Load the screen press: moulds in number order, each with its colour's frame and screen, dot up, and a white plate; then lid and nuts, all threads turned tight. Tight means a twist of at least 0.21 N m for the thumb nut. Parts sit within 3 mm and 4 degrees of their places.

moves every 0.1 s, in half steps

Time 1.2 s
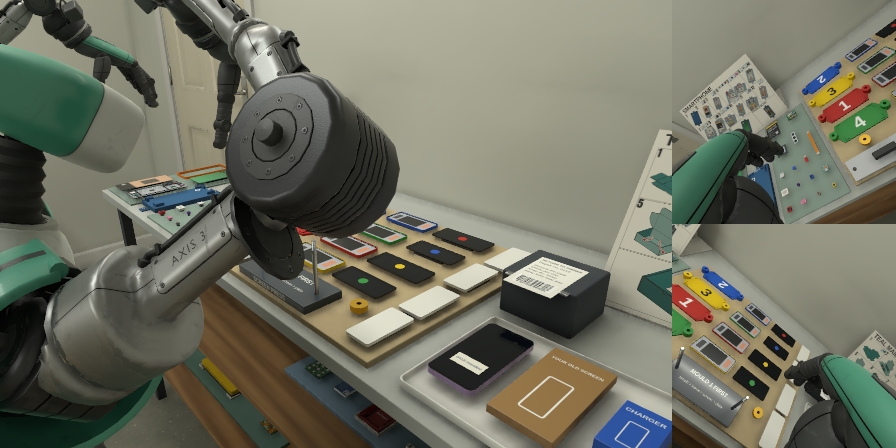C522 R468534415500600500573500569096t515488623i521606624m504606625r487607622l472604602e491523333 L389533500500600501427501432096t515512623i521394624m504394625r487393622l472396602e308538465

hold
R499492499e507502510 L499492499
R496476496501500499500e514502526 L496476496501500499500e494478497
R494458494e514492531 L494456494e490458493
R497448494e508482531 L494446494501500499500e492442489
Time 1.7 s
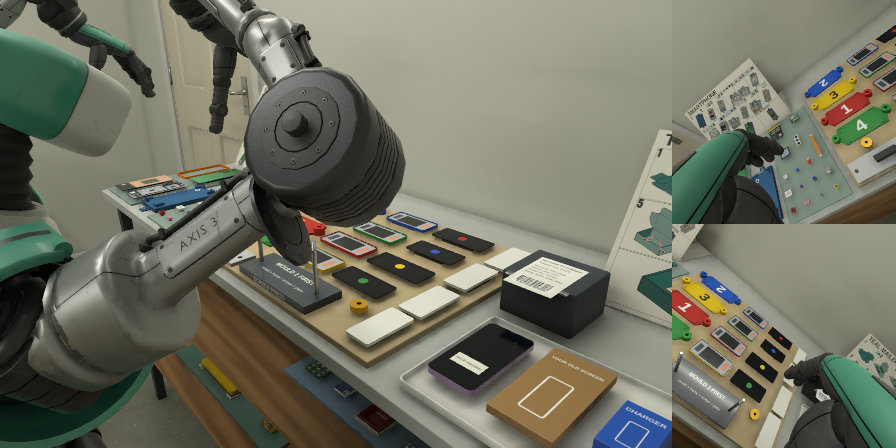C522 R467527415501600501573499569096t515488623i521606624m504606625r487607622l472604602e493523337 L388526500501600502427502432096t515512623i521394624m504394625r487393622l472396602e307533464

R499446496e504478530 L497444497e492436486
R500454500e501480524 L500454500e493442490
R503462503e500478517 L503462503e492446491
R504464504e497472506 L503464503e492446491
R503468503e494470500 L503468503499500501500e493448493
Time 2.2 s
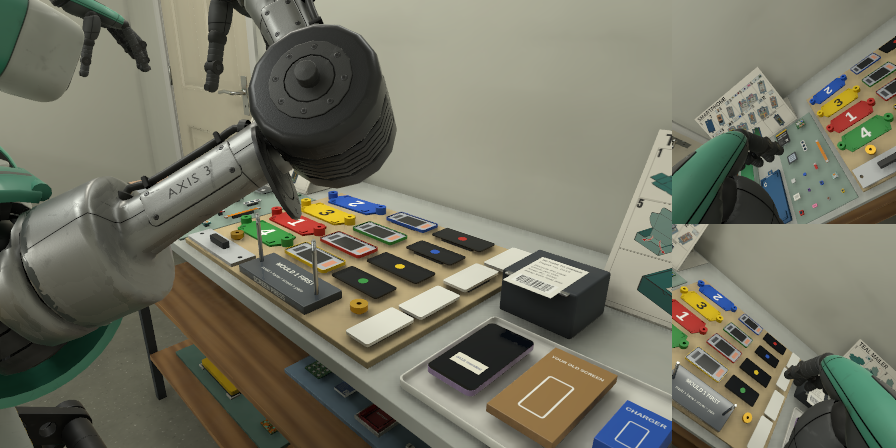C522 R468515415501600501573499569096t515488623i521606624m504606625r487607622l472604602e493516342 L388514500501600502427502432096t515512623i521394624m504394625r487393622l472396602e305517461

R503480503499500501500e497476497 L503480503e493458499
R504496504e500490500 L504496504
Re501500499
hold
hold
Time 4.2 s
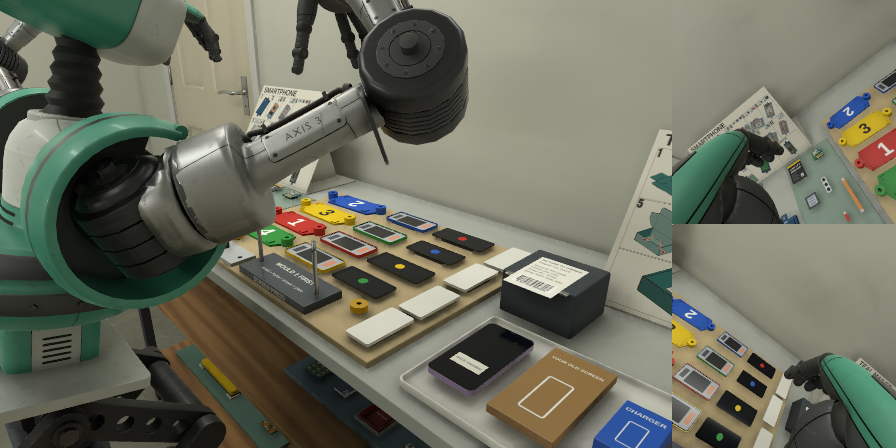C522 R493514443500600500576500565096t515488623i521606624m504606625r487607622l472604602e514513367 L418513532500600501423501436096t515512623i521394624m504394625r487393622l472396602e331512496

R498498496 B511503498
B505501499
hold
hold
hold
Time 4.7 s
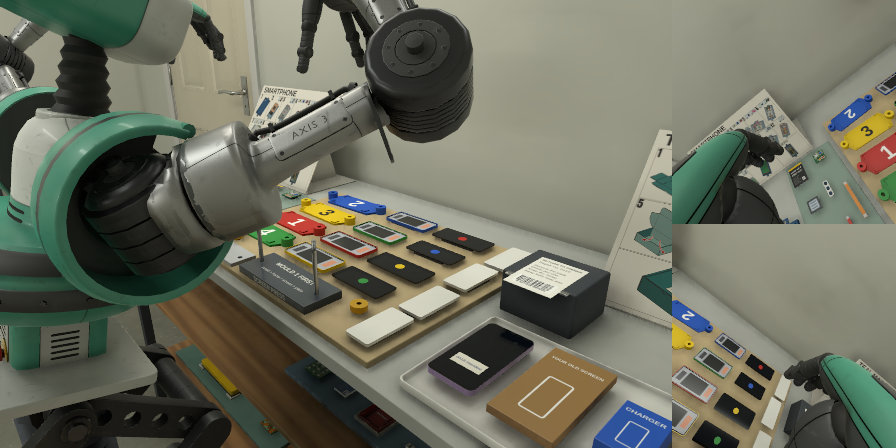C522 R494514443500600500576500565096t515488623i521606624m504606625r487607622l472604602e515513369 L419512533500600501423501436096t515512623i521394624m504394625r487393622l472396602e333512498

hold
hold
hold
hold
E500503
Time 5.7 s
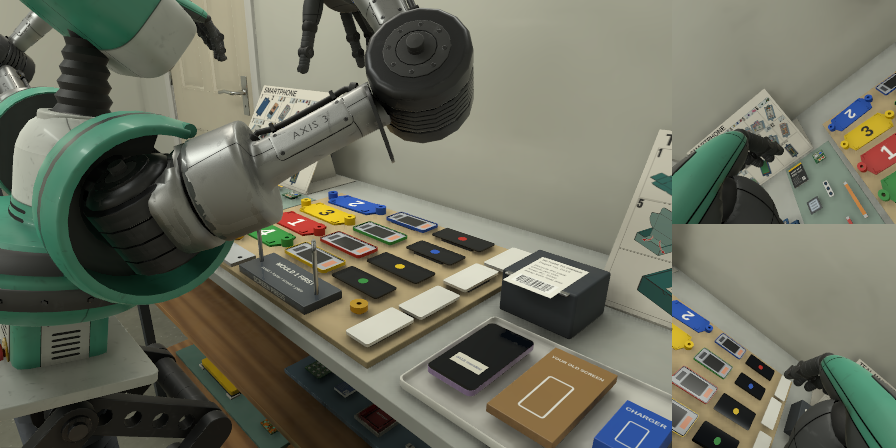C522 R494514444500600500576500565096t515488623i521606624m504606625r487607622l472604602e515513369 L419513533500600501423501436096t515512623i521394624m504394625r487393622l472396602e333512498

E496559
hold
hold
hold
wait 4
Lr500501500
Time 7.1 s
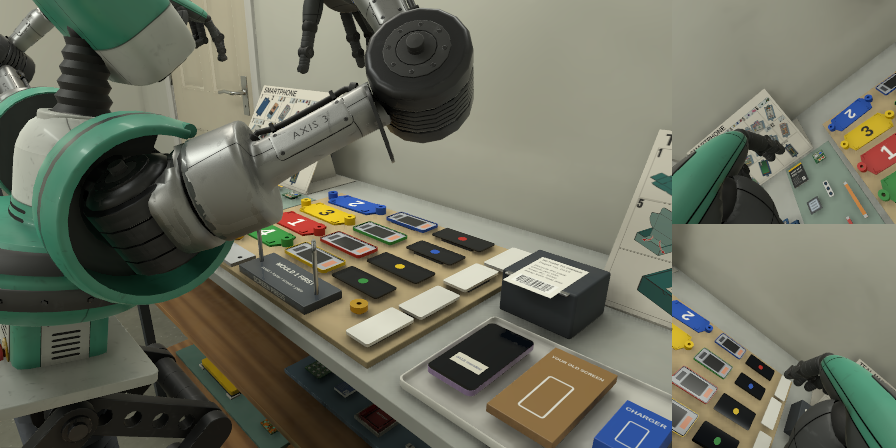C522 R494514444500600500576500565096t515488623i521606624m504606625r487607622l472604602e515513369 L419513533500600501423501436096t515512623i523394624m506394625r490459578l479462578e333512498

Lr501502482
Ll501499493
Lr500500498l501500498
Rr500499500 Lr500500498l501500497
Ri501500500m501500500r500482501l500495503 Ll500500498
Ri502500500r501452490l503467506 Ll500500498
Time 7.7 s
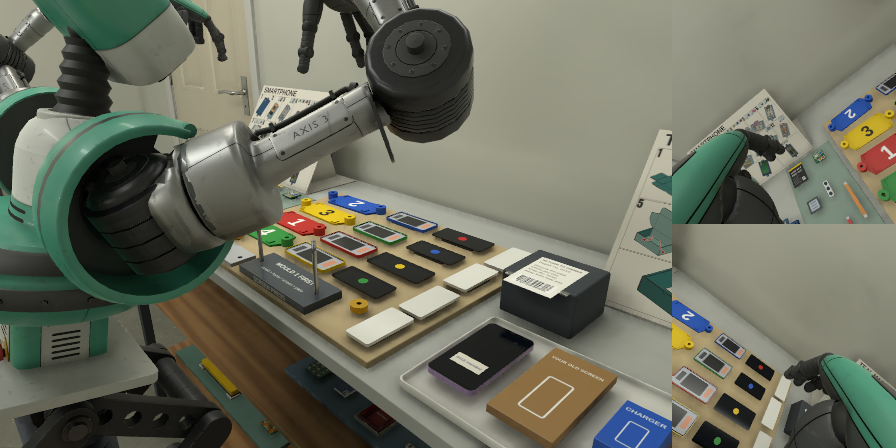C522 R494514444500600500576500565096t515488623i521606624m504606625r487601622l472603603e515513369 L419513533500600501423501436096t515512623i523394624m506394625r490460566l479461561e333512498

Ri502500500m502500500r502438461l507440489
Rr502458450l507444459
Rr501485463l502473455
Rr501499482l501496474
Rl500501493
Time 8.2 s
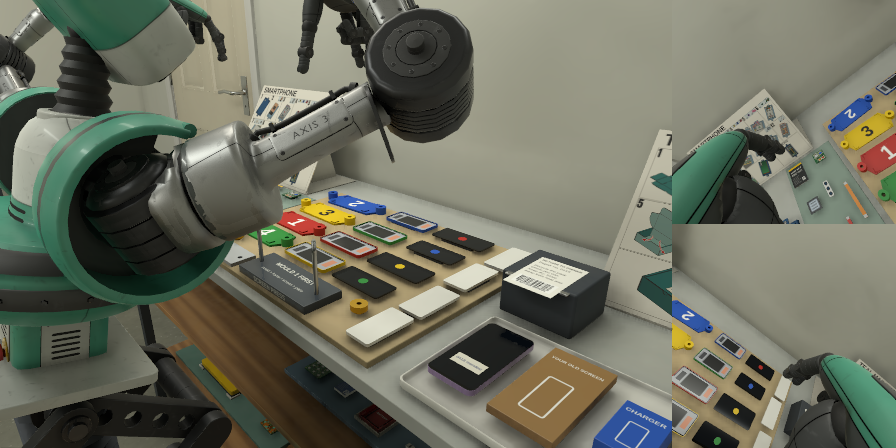C522 R494514444500600500576500565096t515488623i523606624m506606625r490540571l478539564e515513369 L419513533500600501423501436096t515512623i523394624m506394625r490460566l479461560e333512498

Rr500500495l501500498
R497488497r500500498e497492500 L497488497e498490499
R495470496501500498500l501500498e494476498 L495470496501500498500e495472496
R495460496l500500498e491464495 L495458496e492456494
R498466499500500500500e493468496 L498464499e494454495
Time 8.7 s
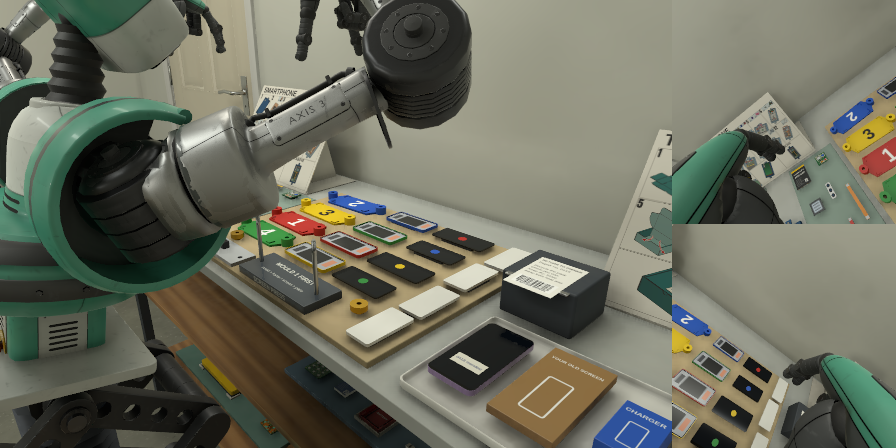C522 R494509444501600501576499565096t515488623i523606624m506606625r490540567l479539561e514509368 L419507533501600502423502436096t515512623i523394624m506394625r490460566l479461560e332506497

R504482501499500502500 L503482503499500502500e498468499
R507498504l500500499 L506500505
R506506505
hold
hold
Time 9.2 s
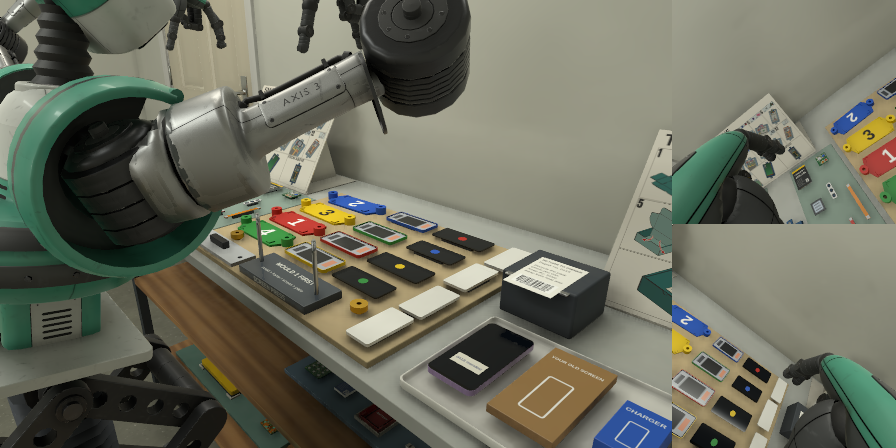C522 R495507444500600500576500565096t515488623i523606624m506606625r490540567l479539560e514507368 L420506533500600501423501436096t515512623i523394624m506394625r490460566l479461560e332503497

hold
L498498499
L496502505500502500500
L487510515497504500500
L478520526493508499500e492524506
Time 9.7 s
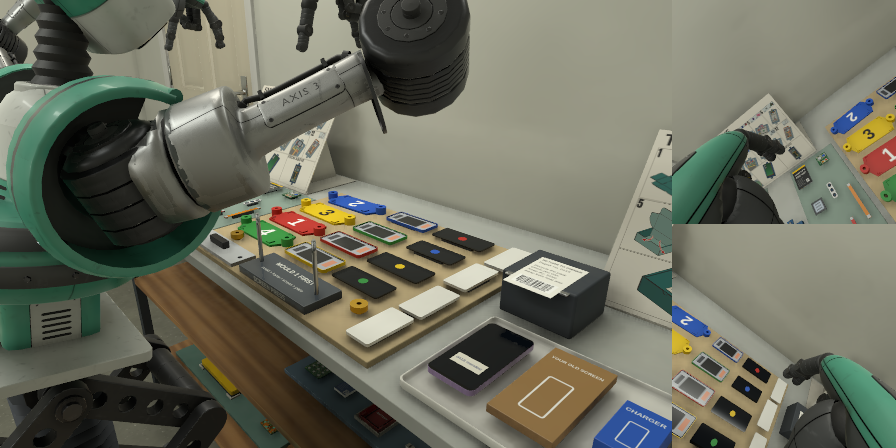C522 R495507444500600500576500565096t515488623i523606624m506606625r490540567l479539560e514507368 L418506534500600500422500437096t515512623i523394624m506394625r490460566l479461560e332504498

L470532535491512498500e489532507
R498498499 L468544541490518497500e488544511
L470556545487524497500e493554518
L474570546487528497500e498560521
L484584544487534494500e503568524
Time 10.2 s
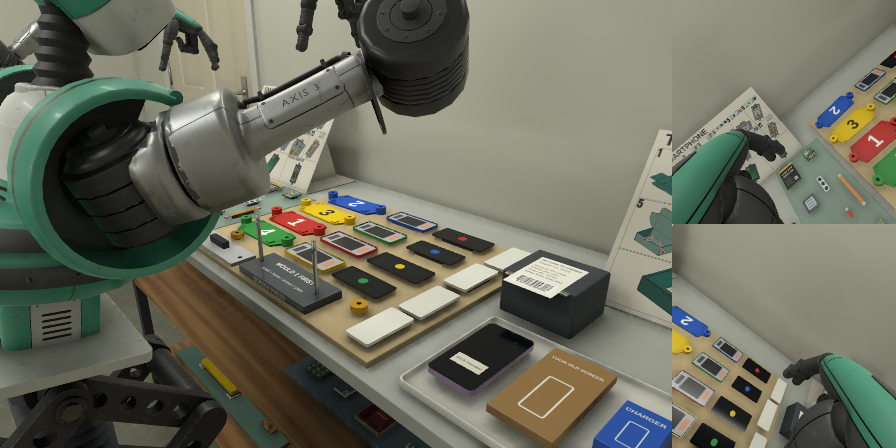C522 R494507444500600500576500565096t515488623i523606624m506606625r490540567l479539560e514507368 L411519545502599490412497453096t515512623i523394624m506394625r490460566l479461560e330517502

L497594537488542492500e512570526
L514604530491548489500
Re498500499 L533606520492552488500e535572533
L552606507496556486500e550572537
L569600496500560484500e560560535
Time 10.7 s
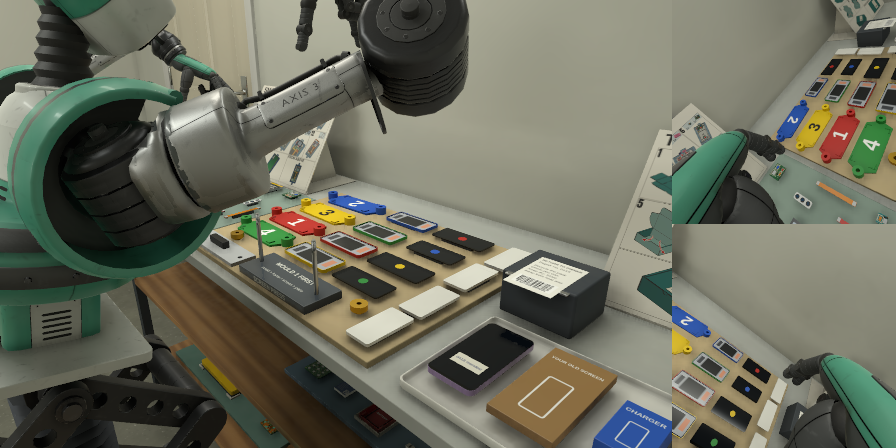C522 R494507444500600500576499565096t515488623i523606624m506606625r490540567l479539560e514507368 L417546552505598479400505497096t515512623i523394624m506394625r490460566l479461560e337536510

L578596485503560484500e565550531
L586582476506560484500e572540529
L587572469507558485500e575530526
L584558466510554485500e570516523
L578548467510550485500e562504516
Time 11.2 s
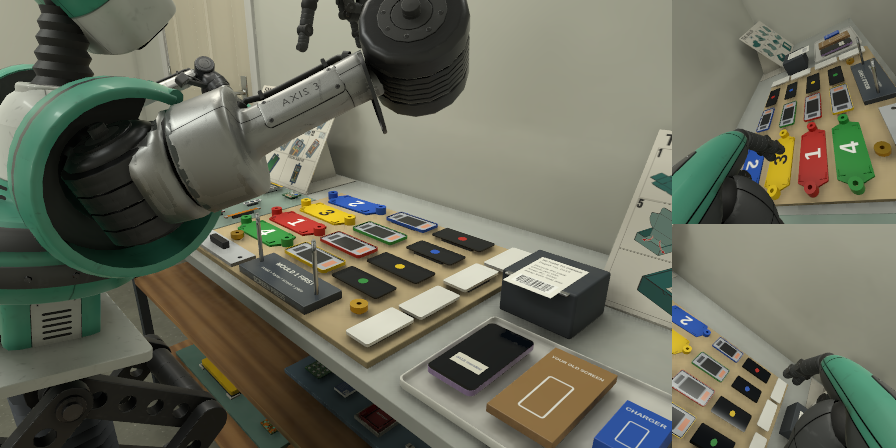C522 R495507444500600500576500565096t515488623i523606624m506606625r490540567l479539560e514507368 L440568545507598481415516549096t515512623i523394624m506394625r490460566l479461560e356546517

L568538466510544488500e559502513
L557528470511536491500e552500510
L545522475509530492500e542498506
L531514482506522492500e530496505
L519508490504512495500e517498501
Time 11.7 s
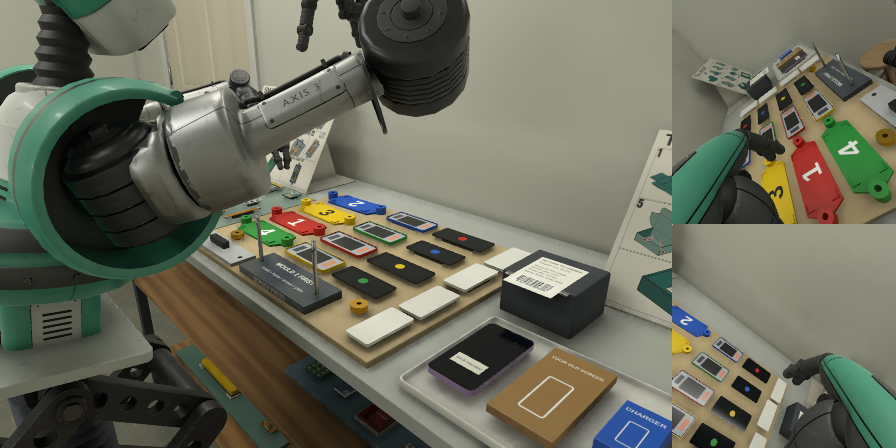C522 R495507444500600500576500565096t515488623i523606624m506606625r490540567l479539560e514507368 L454575538510598486436517575096t515512623i523394624m506394625r490460566l479461560e369545520

hold
L501500498
L498500499500500500500
hold
R500500500t500501500i500497501m500499500 Lt500499500i500503501m500501500
R506516502t500506501i500492501m500493500e502504491 L500514500t500494501i500510501m500507500
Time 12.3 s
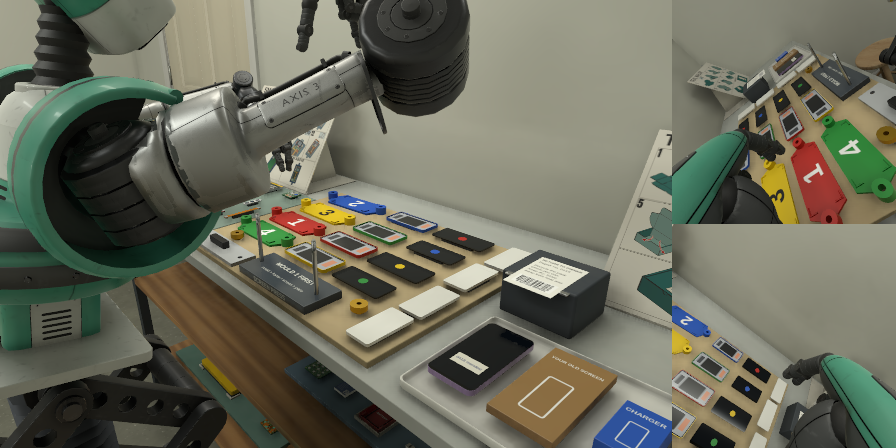C522 R495507444500600500576500565096t515488623i523604625m506606625r490540567l479539560e514507368 L455576538511598487438517577096t515512623i523396625m506395625r490460566l479461560e370545520

R517538504t500512501m500488500e503504469 L500538500t500488501i500514501m500512500
R529564506t500507501i501495500e504506446 L498564499t500486501i501512500m500512500
R537582505t500504500i501496500e504512443 L498580499t500488500i501511500m500512500
R541592504i500499500m500499500e509530452 L497576500t500489500i500511500m500512500
R541596504t500511501i499494501m500495500r500500498l500500498e512544461 L498560499t500494500i500505500m500512500
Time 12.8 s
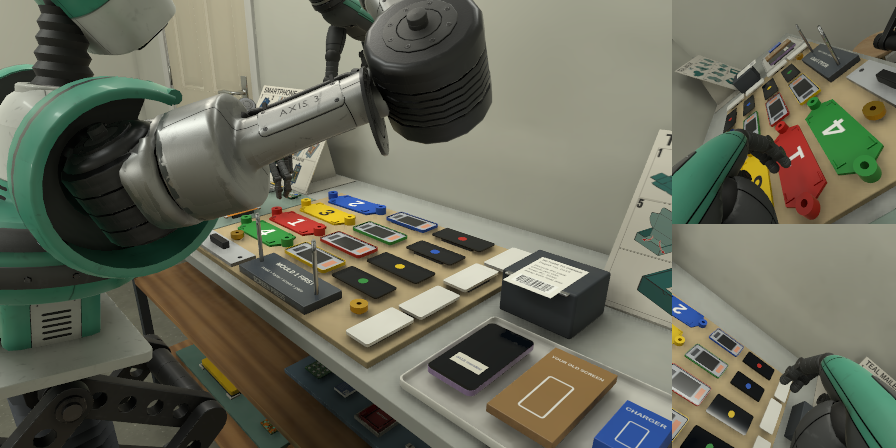C522 R503527445500600500576500565081t515499624i524595625m506594625r490540566l479539560e515511357 L455593538511598486438517577061t515492624i524417626m506415625r490460566l479461560e369550519

R541598504t500501500i500499500m500499500r500500499l501500500 L500534500t500494500i500504500m500505500
R541600504498502499500t500499500 Lt500496500i500503500m500504500
R541598504r500500501l500500501 L500500500t500496500
R541596504 Lt500496500i500502500m500503500
R543596502 Lt500501500m500501500
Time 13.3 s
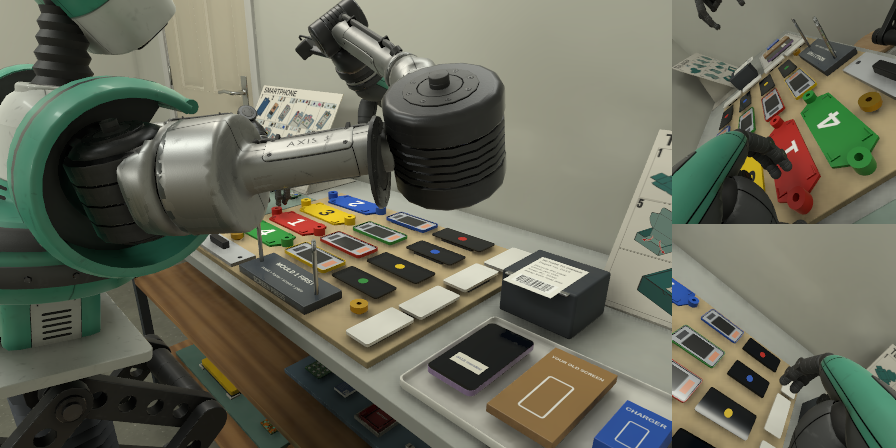C522 R515554446500600499576500565079t515500625i524594625m506593625r490540566l478539560e518523350 L455597538511598486438517577050t515486624i524421626m506421625r490460566l479461560e369552519

R541598504 Lt500499500i500500499
R541598504 Li500500499
R541598504 Li500499500
R541596504
R540594502
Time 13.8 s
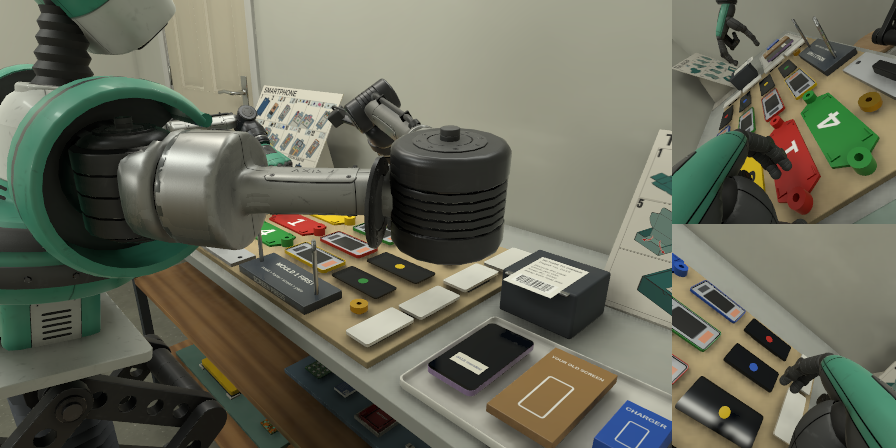C522 R525580447500600499576501565079t515500625i524594625m506593625r490540566l478539560e518534346 L455596538511598486438517577051t515486624i524420625m506421625r490460566l479461560e369552519

R533578502
R526558501501500498500
R514532502e500504500
hold
hold
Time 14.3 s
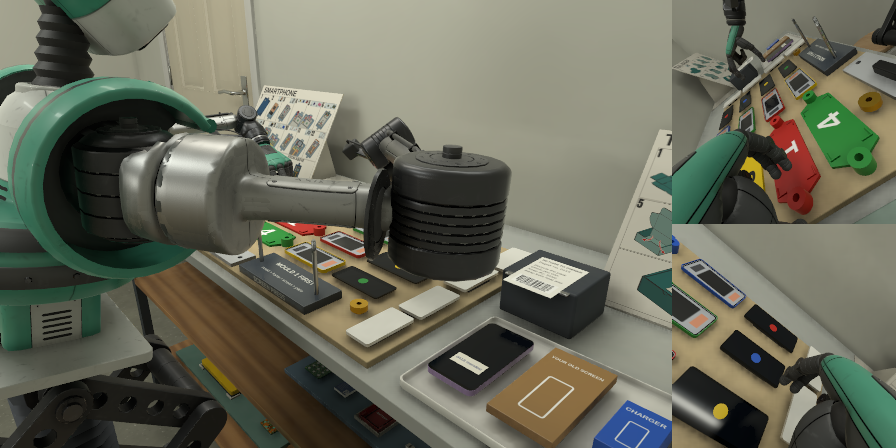C522 R530591448500600500576500565079t515500625i524594625m506593625r490540566l478539560e517538346 L455596538511598486438517577050t515486624i524420625m506421625r490460566l479461560e369552519

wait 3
R500498500
hold
hold
L503510497501502498500t500499500i500501500m500501500
L505522497t500495500i500505500m500505500
L504526498
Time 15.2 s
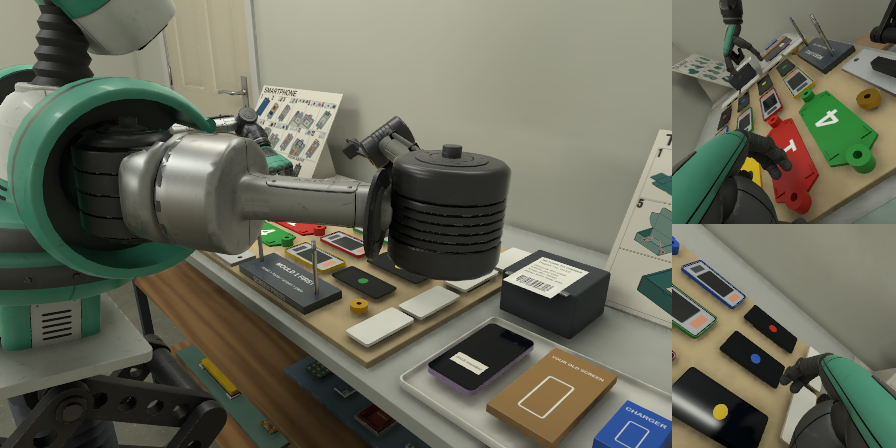C522 R530590448500600500576500565079t515500625i524594625m506593625r490540566l478539560e517538345 L455599538511598487439517577047t515484624i524422625m506423625r490460566l479461560e370553518

L503522500t500495500i500505500m500505500
L500514500t500496500i500505500m500505500
Lt500496500i500505500m500505500
Lt500496500i500505500m500505500
Lt500496500i500505500m500505500
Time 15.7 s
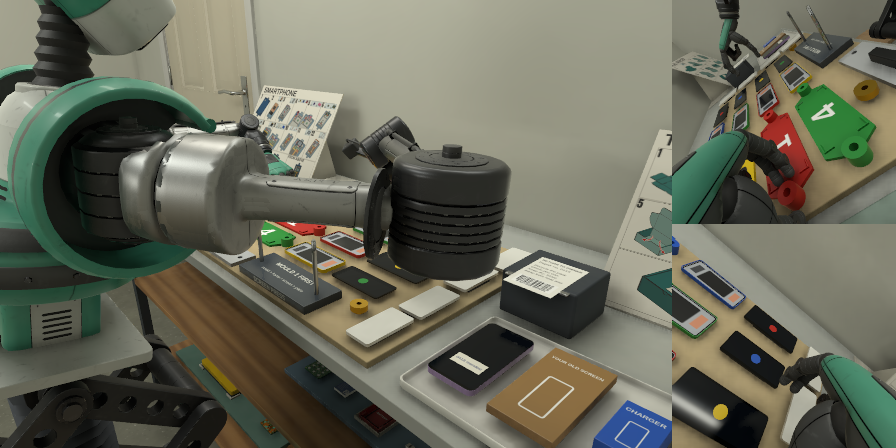C522 R530590448500600500576500565079t515500625i524594625m506593625r490540566l478539560e517538345 L456602538511598487439517577032t515478624i524430625m506431625r490460566l479461560e370554518

Lt500496500i500505500m500505500
Lt500495500i500505500m500505500
Lt500495500i500505500m500505500
Lt499495500i500505500m500505500
Lt499500500i500505500m500500499
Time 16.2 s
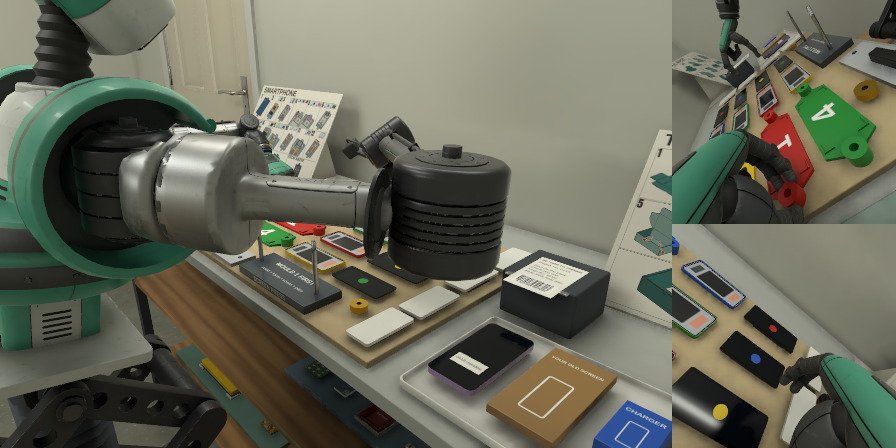C522 R530590448500600500576500565079t515500625i524594625m506593625r490540566l478539560e517538345 L456602538511598487439517577021t515473625i524437626m506437626r490460566l479461560e370554518

Lt500493498i499503499m500503498
Lt501486496i499504498m500506497r500500497l501500497
Lt502480494i499507497m500508497
Lt502482495r500500497
Li498508498m500509497r500500497l501500497
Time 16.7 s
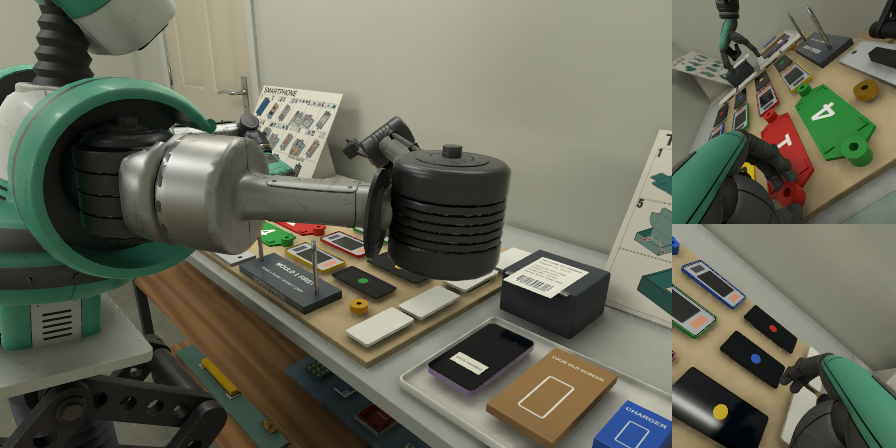C522 R530590448500600500576500565079t515500625i524594625m506593625r490540566l478539560e517538346 L456602538511598487439517577018t515471624i524438625m506437625r490460563l479461557e370554518

hold
Li498509497r500500497l500500498
Ll501501499
hold
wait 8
L500478487
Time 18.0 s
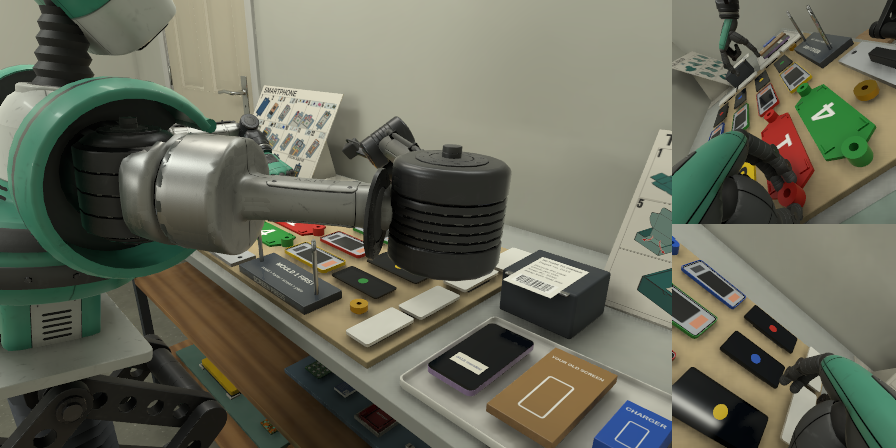C522 R530590448500600500576500565079t515500625i524594625m506593625r490540566l478539560e517538345 L456602538511598487439517577018t515471624i523438625m507438625r490461559l480462554e370554518

L500454472
L504442443
L504442417
L505444402498500499500e457474498
L504444399e463476497
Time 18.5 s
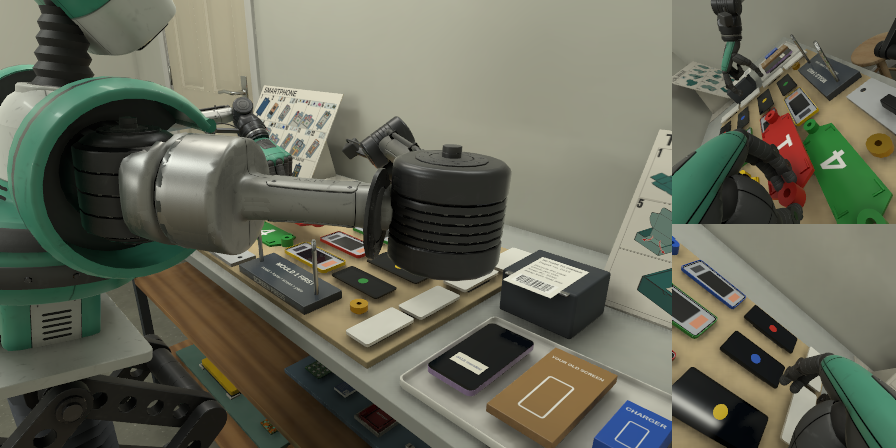C522 R530590448500600500576500565079t515500625i524594625m506593625r490540566l478539560e517538345 L457589521511599488439517577018t515471624i523438625m507438625r490461559l480462554e362549518

L504446399
L504446399
R500498500 L506446400
L503448400
L501456396496500499500
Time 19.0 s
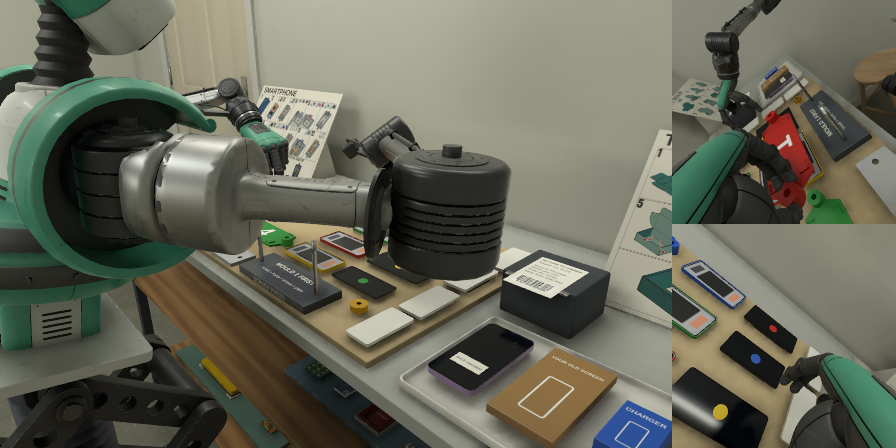C522 R530590448500600500576500565079t515500625i524594625m506593625r490540566l478539560e517538346 L458575494511599488439517577018t515471624i523438625m507438625r490461559l480462554e358545518

L500466392
L498478391e507492504
L497486395497500497500
L496494415
L496498439
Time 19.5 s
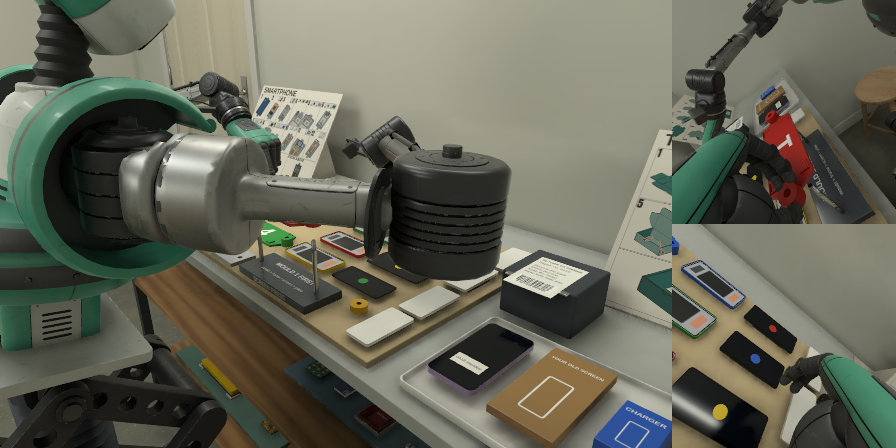C522 R530590448500600500576500565079t515500625i524594625m506593625r490540566l478539560e517538346 L457570467512598486439519577018t515471624i523438625m507438626r490461559l480462554e361544519

L497498469
hold
hold
L500500500
L500502500
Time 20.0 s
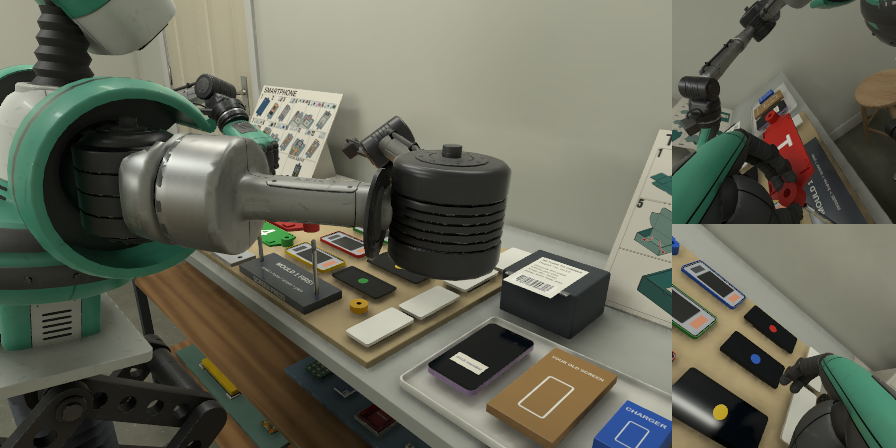C522 R530590448500600500576500565079t515500625i524594625m506593625r490540566l478539560e517538346 L457570463513598486439519577018t515471624i524438625m507438626r490461559l480462554e362545519

L500512500501498498500
L500522500504498495500
L500524500504498495500
L500520500
L498520499
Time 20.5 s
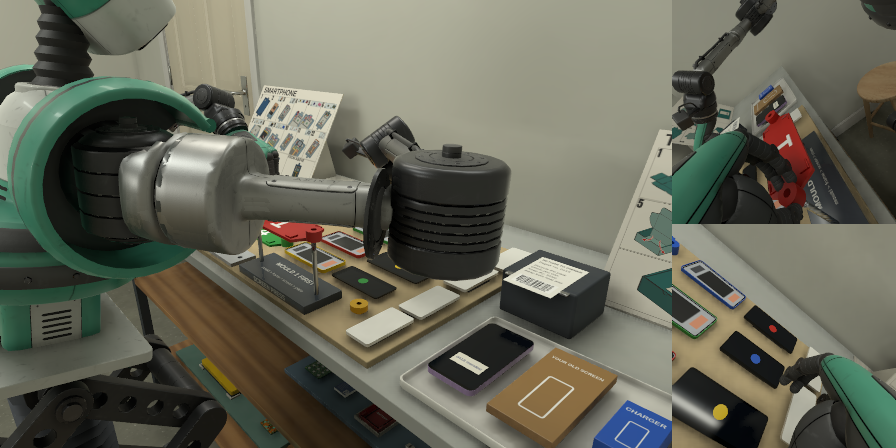C522 R530590448500600500576500565079t515500625i524594625m506593625r490540566l478539560e517538346 L457575463515598488438519576018t515471624i524438625m507438626r490461559l480462554e360546518

L498520499
L500514500
hold
hold
hold
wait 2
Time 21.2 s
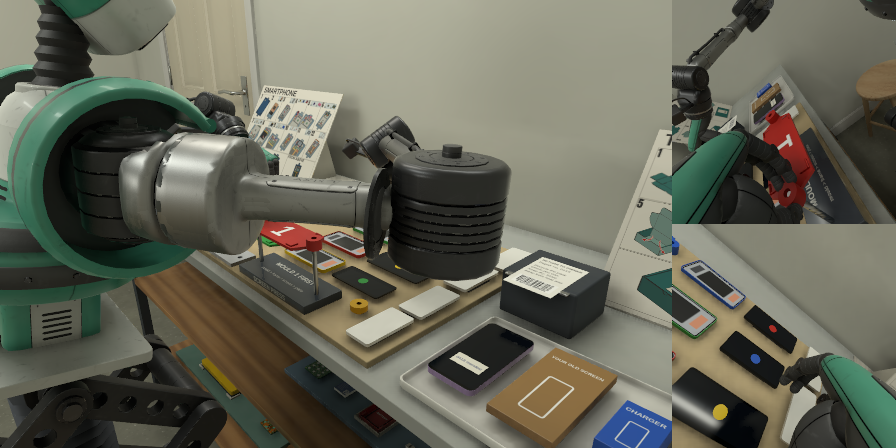C522 R530590448500600500576500565079t515500625i524594625m506593625r490540566l478539560e517538346 L457578463515598488438519576018t515471624i524438625m507438626r490461559l480462554e359547518

L500502500
L500506500500502500500
L500508500
L498508499
L498506499
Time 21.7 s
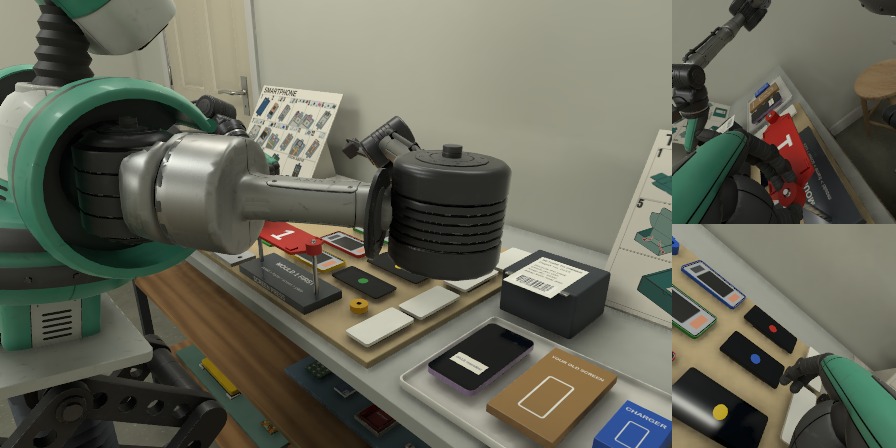C522 R530590448500600500576500565079t515500625i524594625m506593625r490540566l478539560e517538346 L457580463515598488439518577018t515471624i524438625m507438626r490461559l480462554e360547518

hold
hold
hold
L500516500
L500536500
L500550500
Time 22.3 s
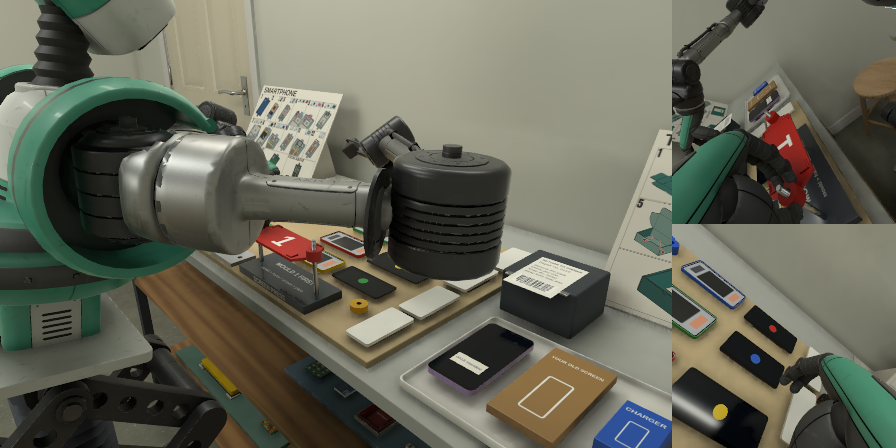C522 R530590448500600500576500565079t515500625i524594625m506593625r490540566l478539560e517538346 L457584463514598488439518577018t515471624i524438625m507438626r490461559l480462554e359549518

L500556500502500501500
L500550500
L498538499
L500526497502500501500
L500520497503500503500e509500502
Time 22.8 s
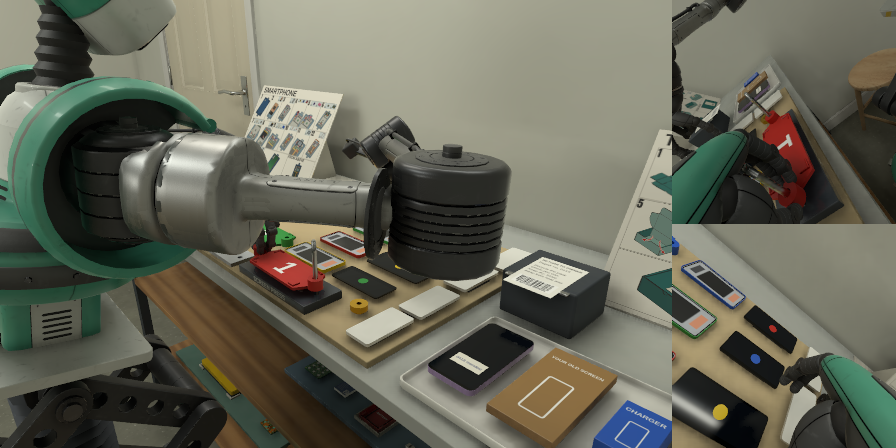C522 R530590448500600500576500565079t515500625i524594625m506593625r490540566l478539560e517538346 L457596463513599489438517577018t515471624i524438625m507438626r490461559l480462554e359552517

L501510498
L500502500502498501500
hold
hold
R487502515 Lt501487497i499507498m500507498l500501500
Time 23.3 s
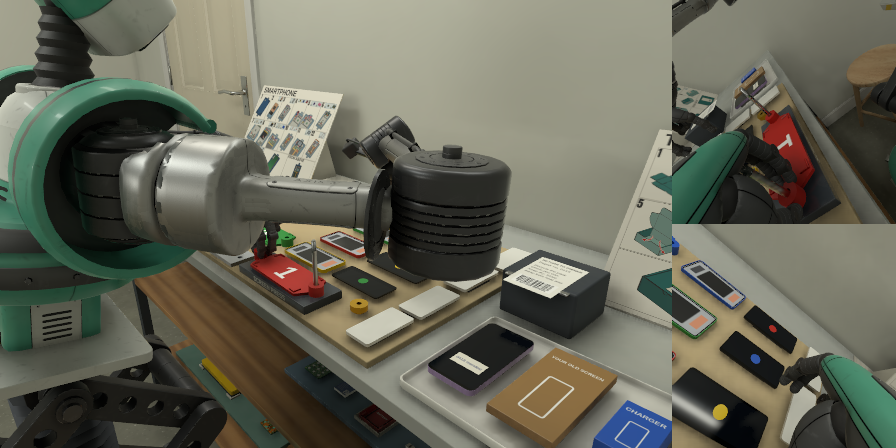C522 R530590448500600500576500565079t515500625i524594625m506593625r490540566l478539560e518538345 L457597463512599491438515577018t515471624i523438625m507438626r490461559l480462554e360552517

R472506534 L500498500t500496499i500502499m500502499l500501500
R455510553 Lt500501500i500499500m500499500l500499500
R444512566 L500496503t500501500i500499500l500499500
R438514573e503506589 L502484513t500501500i500498500m500498500
R437514575e498504592 L505472528500498500500t500502500i500498500m500498500
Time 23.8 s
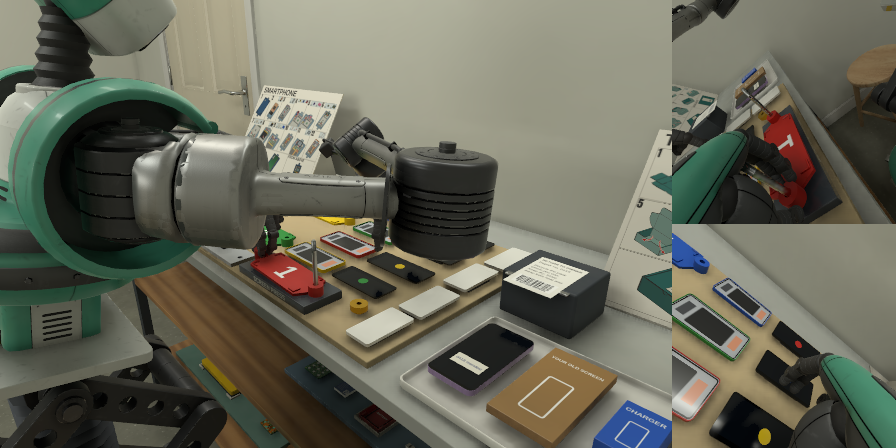C522 R518593462500600500576500565079t515500625i524594625m506593625r490540566l478539560e519540362 L457596464512599491438515577023t515473625i524435626m507435626r490460559l479461554e360551517

R437512575e492508593 L512476557500496500500t500505500i499495500m500494499r500500501l501500501
R437514575e486512591 L518490584500494500500t500510500i500489500m500489500r500499503l500500502
R438514573e480512588 L521500599498492499500t500511500i500486500m500487500r500499503
R443512567e477510580 L523502600498492499500i500491500r500499503l500500502
R456516549e479510558 L521504599500492500500r499499503
